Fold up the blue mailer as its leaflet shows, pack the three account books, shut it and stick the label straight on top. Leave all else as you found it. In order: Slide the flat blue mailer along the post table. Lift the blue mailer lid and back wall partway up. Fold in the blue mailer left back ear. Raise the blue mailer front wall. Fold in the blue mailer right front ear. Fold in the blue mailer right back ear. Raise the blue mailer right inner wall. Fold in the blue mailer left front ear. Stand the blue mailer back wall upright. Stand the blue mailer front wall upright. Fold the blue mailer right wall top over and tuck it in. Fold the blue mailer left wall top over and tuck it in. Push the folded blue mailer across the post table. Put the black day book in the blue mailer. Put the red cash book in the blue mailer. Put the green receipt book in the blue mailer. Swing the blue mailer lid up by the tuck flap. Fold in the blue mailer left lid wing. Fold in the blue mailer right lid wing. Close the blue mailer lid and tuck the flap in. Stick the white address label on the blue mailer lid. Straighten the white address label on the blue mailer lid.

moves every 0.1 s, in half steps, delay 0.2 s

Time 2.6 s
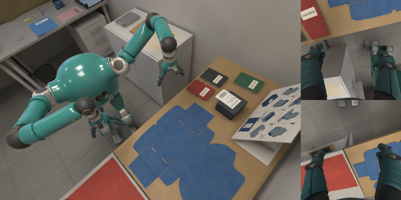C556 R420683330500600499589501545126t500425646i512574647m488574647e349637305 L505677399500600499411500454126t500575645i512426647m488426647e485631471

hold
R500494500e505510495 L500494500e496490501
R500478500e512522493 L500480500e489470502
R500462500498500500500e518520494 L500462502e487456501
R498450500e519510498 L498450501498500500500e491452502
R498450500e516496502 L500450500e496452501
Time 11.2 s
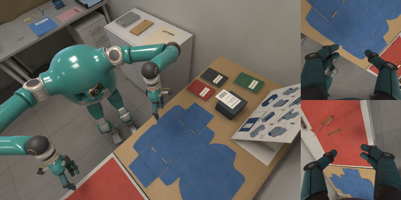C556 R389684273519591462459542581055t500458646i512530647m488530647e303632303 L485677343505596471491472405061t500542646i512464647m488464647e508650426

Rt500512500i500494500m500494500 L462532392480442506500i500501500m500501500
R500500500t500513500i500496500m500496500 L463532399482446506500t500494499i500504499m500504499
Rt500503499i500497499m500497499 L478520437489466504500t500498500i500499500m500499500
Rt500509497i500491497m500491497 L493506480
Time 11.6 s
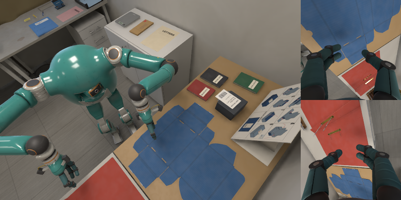C556 R389684273519591462459542581032t500471646i512520647m488520647e303632303 L476684320516592464532461414050t500536645i512468647m488468647e503659403

Rt500503500i500499500m500499500
Rt500509498i500495499m500495499 L501500502
Rt500500501i500503501m500503501 Li500499500m500499500
Rt500503500i500499500m500499500 Le506478510
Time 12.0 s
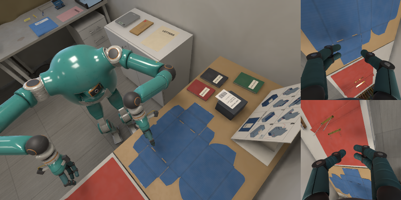C556 R389684273519591462459542581019t500479645i512515646m488515646e303632303 L475685314519591463541458419049t500533645i512468646m488468646e500661395

Rt500499501i500503501m500503501 Le510456517
L501500502e510448517
Le508450516
Le505446515
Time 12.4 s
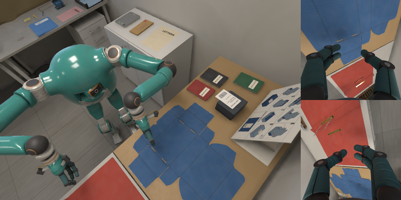C556 R389684273519591462459542581017t500482645i512516646m488516646e303631303 L475685314519591462540458419049t500534645i512467646m488467646e501657397

Ri500501500m500501500 L500500500500500502500e501448513
L500502502e500456510
L500502502e500454508
Re500500500 Le496452509
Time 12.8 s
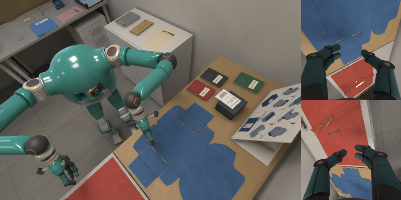C556 R389684273519591462459542581019t500481645i512517647m488517647e303632303 L475686314519591462541458419049t500534645i512467646m488467646e502645400

Le495464505
hold
hold
hold
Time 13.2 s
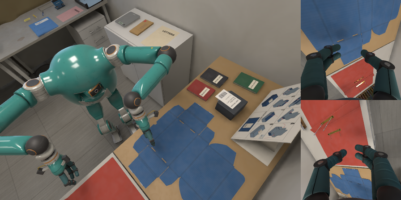C556 R389684273519591462459542581020t500481645i512518647m488518647e303632303 L475685314519591462540458419049t500534645i512467646m488467646e501636402

hold
B500501501
B498504506
B496511514
B493518524
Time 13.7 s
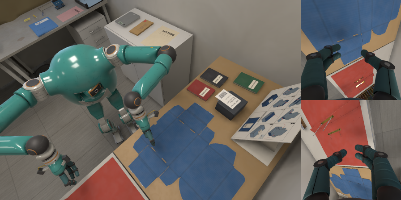C556 R390684273519591463459542581020t500481645i512518647m488518647e303632303 L475686315519591462541458419049t500534645i512467646m488467646e501636402

B490524532
B488529538
B487532542
B487532544
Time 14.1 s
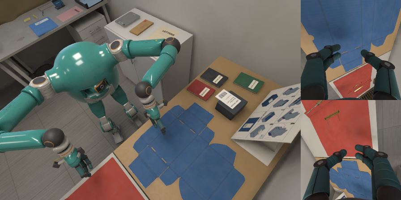C556 R408684282522591464453542577020t500481645i512518647m488518647e316632305 L489686331522591464547458423049t500534645i512467646m488467646e507636417

B487531542
B488529538
L498500500 B490525534
B492519527
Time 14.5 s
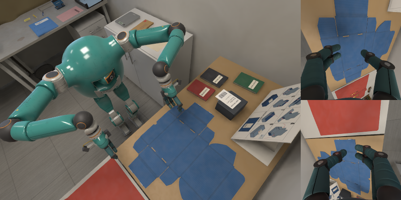C556 R436684301526591467443542571020t500481645i512518647m488518647e342632311 L510686359526591467557458429049t500534645i512467646m488467646e517636447

B495513518
B498506508
hold
L499500496502498500500
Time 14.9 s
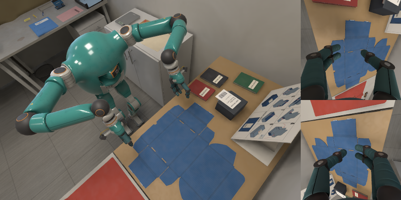C556 R450684313529591469438542566020t500481645i512518647m488518647e358632317 L520686377529590469561457434049t500534645i512467646m488467646e521636467

hold
L500500502500500500500
hold
hold
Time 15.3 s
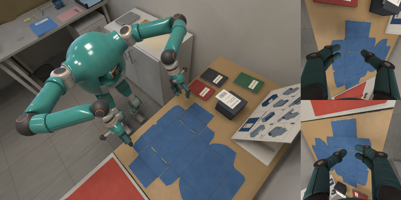C556 R449684312529591469438542566020t500481645i512518647m488518647e358632317 L520686376529591470562458434049t500534645i512467646m488467646e521636467

hold
R524520460499500498500 L538516470497500497500
R546538418497500497500 L577532442493500494500
R556550402497500497500 L592540432492500492500
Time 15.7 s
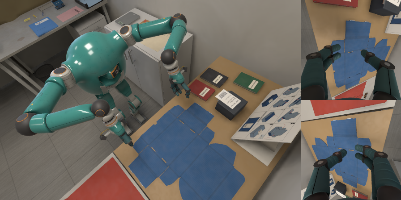C556 R450684311529590469438543566020t500481645i512518647m488518647e358632317 L521686375529590469562457434049t500534645i512467646m488467646e521636467

R556548402497500497500 L593538430492500492500
R554544404495500497500 L590536433490500491500e493526451
R554544404495500495500 L590536431490500491500
R556548402495500495500e569534512 L592536432490500491500
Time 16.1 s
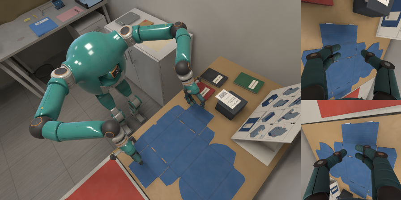C556 R462695291531589467439545565020t500481645i512518647m488518647e367639316 L540694361534587464560451436049t500534645i512467646m488467646e521643459

R553546406495500495500 L588540433490500491500
R543546424495500497500 L573540445492500492500
R531550446497500497500 L552542461493500494500
R518550469497500497500 L530544476
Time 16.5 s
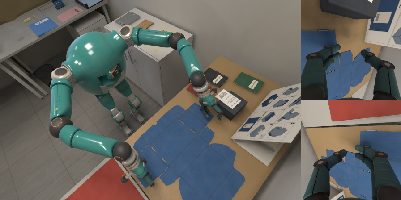C556 R474705271533588465440548564020t500481645i512518647m488518647e382647319 L559703347538583459557444440049t500534645i512467646m488467646e517650445

R507546489 L511546490
R500528498 L500530498
hold
R500504500
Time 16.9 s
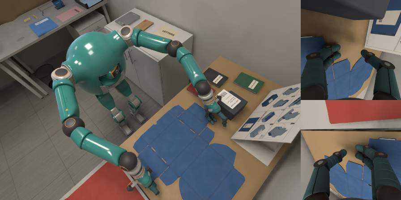C556 R477715265534587464440550563019t500481645i512517646m488517646e391655322 L565712343539581457556442441049t500534645i512467646m488467646e513657437

hold
Ri500502501m500502501
L500502500
Ri500503501 L500504500
L500504498
Rm500503501 L500504498
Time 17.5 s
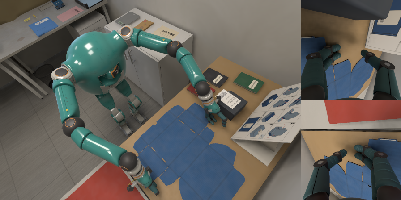C556 R477715265534587464441550563019t500481645i512516646m488517646e391655322 L565713343540581457555441441049t500534645i512467646m488467646e513657437

Ri500503501
L500506500
Ri500504501
R500502502m500503501 L500504500
R494502509 L494504507i500498501m500498501
R486502517m500504501 L486504517
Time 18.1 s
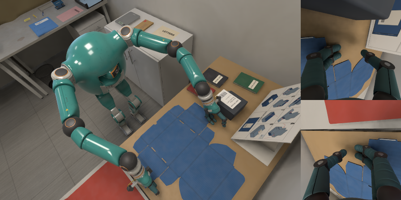C556 R477715265534587464441550563019t500481645i512517646m488517646e391655322 L565713343540581457555441441048t500534645i512468646m488468646e513658437

R473502528i500504502 L475504529i500497501
R464502537 L466504537i500496501m500496501
R459500542 L461504544
R458500548 L458506548i500495501
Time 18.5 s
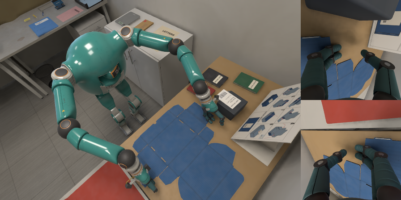C556 R474715269535586463441550563020t500481645i512518646m488518647e385654319 L562713346540581457555441441047t500534645i512469646m488469646e516657443

R455500549 L455506549502498500500m500495500
R456500547 L455506549
R458500546i500502500m500501501 L456506547i500494500
R458500546 L458506548
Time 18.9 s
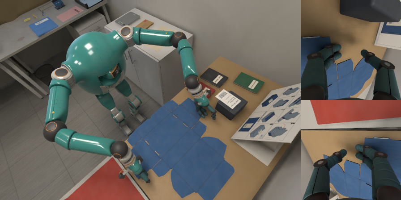C556 R465714278535586463441550563021t500481645i512519648m488519647e372650316 L553713355540581457555441441048t500534645i512469647m488469647e520654455

R458500548 L455506549m500495500
R458498548i500501500m500500499 L455506549m500495501
R458498546m500500499 L458506548i500494501
R461500542i500500499m500499499 L461506544m500495501
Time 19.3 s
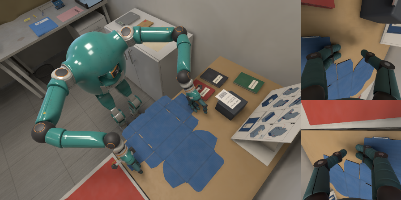C556 R455714288535586463441550563021t500481645i512520647m488519648e361648314 L544713365541581457556441441049t500534645i512468646m488468646e522653465

R477502525m500499500 L475506529
hold
Ri500501500
Ri500500501
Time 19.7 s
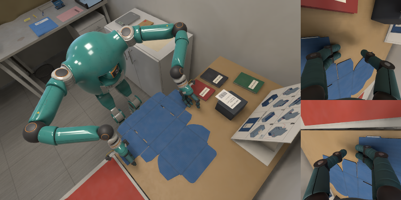C556 R448714297535586464441550563021t500481645i512519646m488519647e354646314 L536712373540581457556441442049t500534645i512467646m488467647e523652472

R500496498 L501502502
R500480492 L508478502
R502466492i500499500 L513452499500500502500t500501500i500495501m500495500
R502468525 L513444487495492513500i500501500m500500499
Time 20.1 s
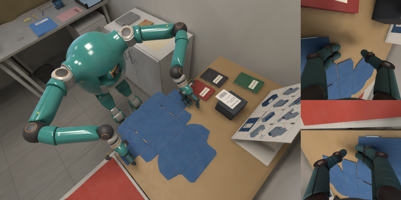C556 R448714297534587464441550563020t500481645i512519647m488518647e354646314 L536712374540581457556441441050t500534645i512467647m488467647e523651472

R504482569 L509462478489482530500t500502500m500502499
R506494602500498502500e520488501 L508476467483476543500i500503499
R509502619 L505484462482472549500t500502500i500501499m500501500
R509504627 L503486460482468551500
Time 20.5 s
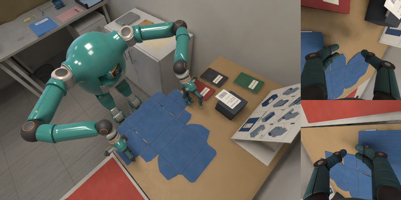C556 R448708303535587464441550563020t500481645i512518647m488518647e354644315 L538703371534583456566446448053t500534645i512464647m488464646e523648472

R506506629 L503490460479468553500t500502500i500499500m500499500
R507502627500498500500e572508507 L505488460479468553500
R508504621e580504509 L505488462479470553500t500502500i500498500e499518479
R504514606502498500500e578512517 L501488461479470555500m500499500
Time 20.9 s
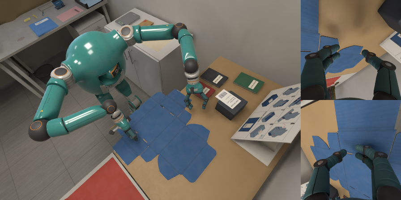C556 R450708330534587464440550563020t500481645i512518647m488518647e364644315 L538700362511585449592471472054t500536645i512465646m488465646e522651467

R501522581 L503486462479468553500i500498500m500498500
R494538550 L502498466481470553500t500501500
R492544525 L503504470479470553500t500502500i500498500
R494530509 L502518482479470553500
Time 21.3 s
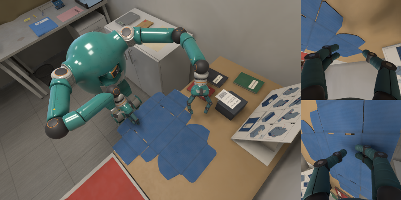C556 R450711353535587464439550562020t500481645i512518647m488518647e380647318 L539697354491577437600509497057t500538645i512463646m488464646e522655463

L502532492481468553500t500502500i500498500m500498500
Ri500502500 L500540498481468553500
L498542500480470551500
R500502500i500503501 L490536491482476543500
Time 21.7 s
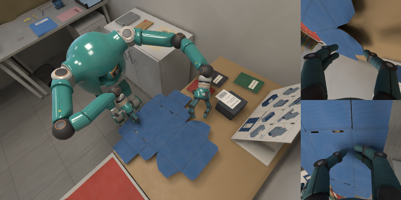C556 R449716356535587464439550562018t500481645i512516646m488517646e382652318 L539701349480561423586548515060t500540645i512462646m488462646e521665464

Rm500502501 L478528478488482532500
Ri500503501m500503501 L460516462494490517500
L448506451497496505500
Ri500503501 L442500443
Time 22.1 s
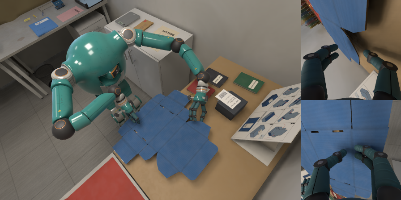C556 R449716356535587465439550562019t500481645i512517646m488517646e382652318 L536708347478544413562575522062t500540645i512461646m488461646e520676467

R502498499 L447500448
R510478492498500500500i500504501m500503501 L469500468
R525460481495500495500 L490500489
R551462469488500489500i500501500m500500499e511476505
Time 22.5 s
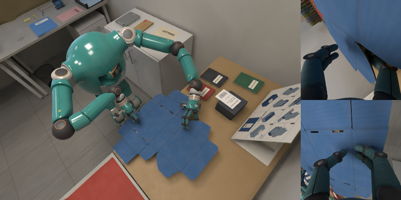C556 R449716356535587465439550562019t500481645i512517646m488518647e382651318 L525709335479542412560577522062t500540645i512461646m488461646e518676460

R569476459483500484500i500498499m500499499e522490509 Lt500501500
R567492462483500484500e521506507
R548508470487500487500i500498500m500499500e520514509
R524526485
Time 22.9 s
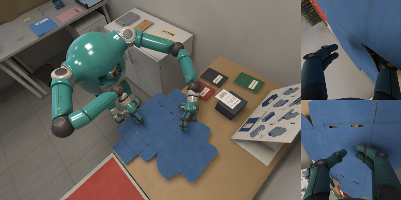C556 R459709350541581458443559558021t500481645i512520647m488519646e385648319 L523709334479542412560577522062t500540645i512461646m488461646e518676459

R507534496
R500524500
hold
Ri500504501
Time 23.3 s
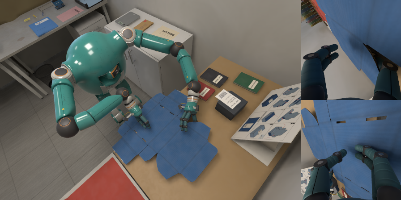C556 R466713346546576454447565554019t500481645i512516646m488517646e387651320 L523709334479542412560577522063t500541645i512461646m488461646e518676459

R500508498500500500500i500505502m500505502 Lt500499501
Ri500506502 L500500500
Ri500507502m500506502 L500496502501502496500t500499500
Ri500508503m500507503 L494476509496518481500t500495499i500504500m500504500
L489454520490536463500t500489498i500508499m500508499
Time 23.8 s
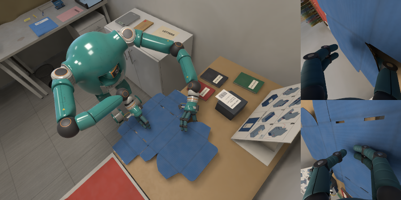C556 R466714346546576454447565554016t500481645i512514645m488514645e387652320 L523709334479542412560577522064t500542646i512461646m488461646e518676459

Ri500509503m500508503 L485446529486544456500t500482497i500514498m500514498
Ri500510503m500509503 L480450534484544455500t500483497i500513498m500513498
Ri500511504m500510504 L474456539482544457500t500493499i500505500m500505500
Ri500512504m500511504 L469462544480544456500t500507502i500494502m500494502
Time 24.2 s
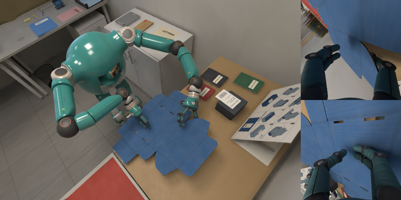C556 R466713346546575454447566554016t500481645i512514645m488514645e387652320 L521701338469542415579562502047t500533644i512468646m488468645e519675461

Ri500514504m500512504 L463468551475544457500t500510503
Ri500515505m500513505 L460474554473542459500t500508502
Ri500516505m500514505 L457484558471540458500t500503500
Ri500516505m500515505 L455492559469538460500
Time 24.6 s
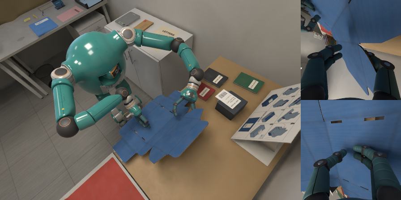C556 R466712346546575454447566554015t500481645i512513645m488514645e387651320 L514692348456541420589531467049t500535646i512469647m488469646e520674467

Ri500517505m500515505 L455504561468536463500t500497500
Ri500517505m500516505 L453514561469532466500t500495500
Ri500517504m500516504 L453520559472528471500t500493500
Ri500516503 L461520550481524477500t500498499i500501500m500501500
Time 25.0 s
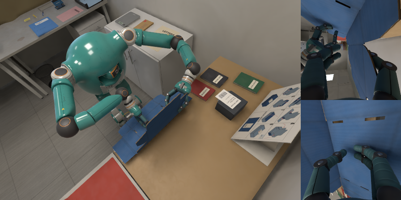C556 R466712346546575454447566554017t500481645i512515646m488515646e387651320 L504690362446537425580494440057t500541646i512467647m488467647e519678478

L499504520510508492500t500496499i500498500m500498500
Ri500512502m500510502 L542484487541492510500t500498499i500496500m500496500
Ri500511502m500509502 L564474472555486517500
Ri500510502m500508502 L572476474556486515500t500500499i500496500m500496500
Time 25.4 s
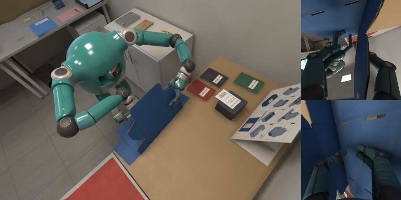C556 R466713346547575454447566554023t500481645i512521648m488521648e387652320 L498693372441539429568476430054t500538646i512467647m488467647e518680486

L583490487541492502500
Ri500509501m500507501 L595506500524502485500t500502500i500497500m500497500
Rm500506501 L609518510512510474500t500502500
Ri500508501 L605522515505514470500t500502500
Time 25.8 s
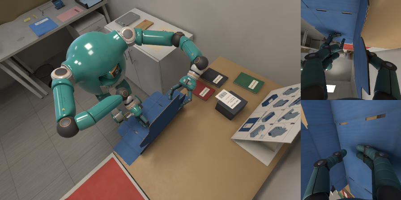C556 R466713346547575454447566554023t500481645i512521648m488521648e387652320 L513689367442558443574508433058t500538645i512463647m488463647e522667471

Ri500508502m500506502 L567518512503508480500t500502500
Rm500506502 L522508503t500501500
Ri500507502m500505502 L502504499500500498500
hold
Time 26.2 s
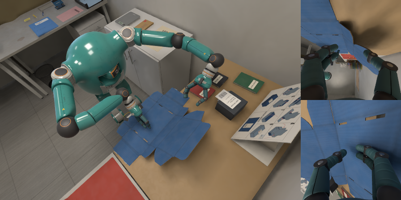C556 R466713346547576454447566554022t500481645i512520647m488520647e387652320 L532693371449570451570501428062t500541645i512461647m488461647e521662461

Rm500505502 L500506498
Ri500507502 L499538504500496500500
Rm500504501 L495572511500492500500
Ri500506502 L494588517500490500500
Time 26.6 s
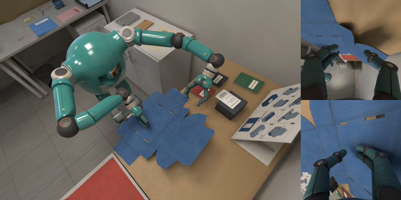C556 R466713346547576454447565554021t500481645i512519647m488519647e387652320 L532693371449571451569500428063t500541645i512461647m488461647e521662461

L490580514500490500500
L474554496
L458524480
Ri500506502m500504501 L448512486
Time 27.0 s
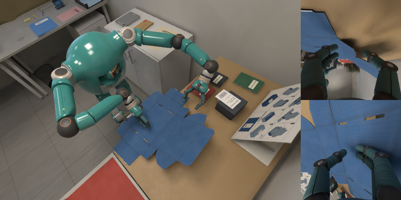C556 R466713346546576454447565554021t500481645i512519647m488519647e387652320 L531710374453571448574500433063t500541645i512461647m488461647e521670469

L450508504
L458498523
L458486531
Rm500503501 L451474523
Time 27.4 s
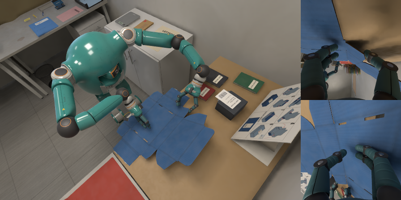C556 R466713346546576454447565554021t500481645i512518647m488519647e387652320 L521714372453571447575500433063t500541645i512461647m488461647e521672473

Rm500503502 L445470507
Ri500506503 L442476484t500498501
L442486466
Ri500506502 L446498450
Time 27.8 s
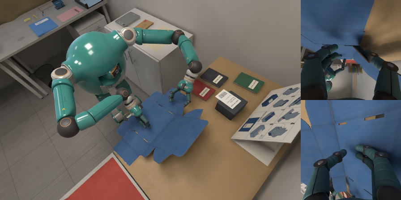C556 R466713346546576454447565554020t500481645i512518647m488518647e387652320 L510708376454571447575499434064t500542645i512461647m488461647e521669481

Ri500506502 L454508444
Rm500504501 L463518440
L473524440
L485520461
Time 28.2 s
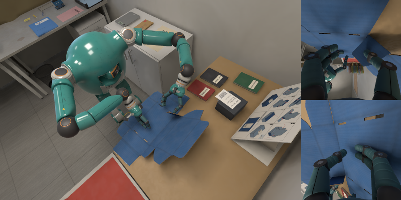C556 R466713346546576454447565554019t500481645i512517647m488517647e387652320 L499707367453571447575500433062t500540646i512461647m488461647e521671473

hold
Lt500500499
Ri500507501 L502502500t500501499
Rm500505500
